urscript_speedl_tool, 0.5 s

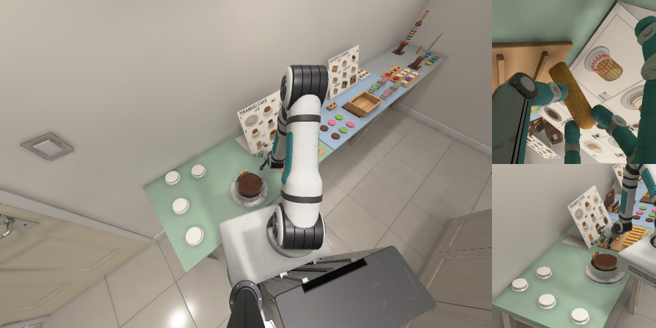R 141 802 624, -1 63 78, -5 -78 63, 38, tips 0 -25 145, 93 -30 143, 18 21 146, -18 21 146, -93 -30 143. Base. Camera 888, 0 84 54, 100 0 0

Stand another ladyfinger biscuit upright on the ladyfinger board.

speedl(in_tool([0.008, -0.011, 0.007, -0.18, -0.01, 0.08]), a=5)
rq_move(200)
set_thumb([0.000, 0.000, 0.000])
set_index([0.000, 0.000, 0.000])
set_middle([0.000, 0.000, 0.000])
set_ring([0.000, 0.000, 0.000])
set_little([0.000, 0.000, 0.000])
set_base([0.000, 0.000, 0.000])
